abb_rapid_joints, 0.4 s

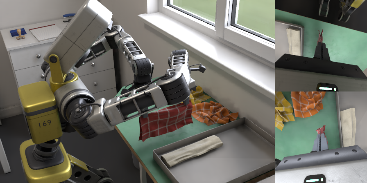R joints 115 28 -110 91 -76 78 60, 501 -113 147, 16 0 -99, -1 -100 0, 2. L joints 110 -5 -92 94 110 -85 97, 307 -112 147, 0 0 -100, 1 100 0, 2. Torso joints 299. Base. Camera -151 -1078 875, 35 79 -50, 90 -44 -5
T_ROB_R: MoveAbsJ [115.2,27.7,-110.1,90.8,-75.8,78.0,59.5], vmax, fine, tool0;
T_ROB_R: g_MoveTo 2.3;
T_ROB_L: MoveAbsJ [110.4,-5.2,-92.3,93.8,110.0,-84.7,97.3], vmax, fine, tool0;
T_ROB_L: g_MoveTo 2.2;
Set_torso [299.3];
Set_base [0.0,0.0,0.0];

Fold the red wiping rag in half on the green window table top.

T_ROB_R: MoveAbsJ [114.4,24.2,-109.2,88.5,-75.0,78.3,60.4], vmax, fine, tool0;
T_ROB_R: g_MoveTo 0.0;
T_ROB_L: MoveAbsJ [110.3,-1.2,-92.3,98.3,109.7,-84.6,97.8], vmax, fine, tool0;
T_ROB_L: g_MoveTo 0.0;
